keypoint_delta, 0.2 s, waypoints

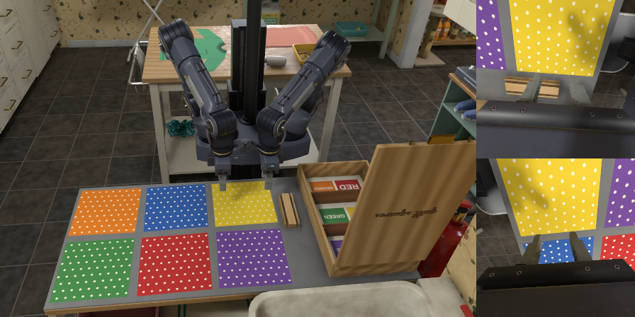R -34 848 950, 0 100 1, 9 1 -100, 46. L 107 851 962, 0 100 1, -11 -1 99, 47. Base. Camera 946, 1 62 78, 100 -2 0

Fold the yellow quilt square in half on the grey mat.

R508566498498500500501500500 L490562501498501499499501499 B500500500
